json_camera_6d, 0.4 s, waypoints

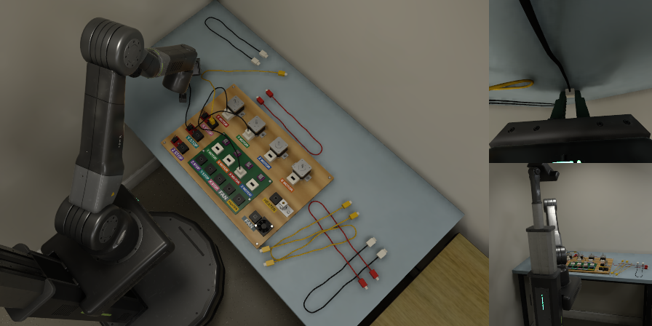R -197 -349 1467, 1 -44 90, -100 8 5, 16. Base. Camera 1237, -7 -37 -93
{"arm": {"position": [-0.197, -0.349, 1.467], "rotation": [0.091, 0.896, 0.435, -0.996, 0.077, 0.048], "gripper": 0.016}, "base": [0.000, 0.000, 0.000]}

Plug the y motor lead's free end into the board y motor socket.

{"arm": {"position": [-0.192, -0.348, 1.397], "rotation": [0.511, 0.803, 0.305, -0.850, 0.420, 0.318], "gripper": 0.000}, "base": [0.000, 0.000, 0.000]}
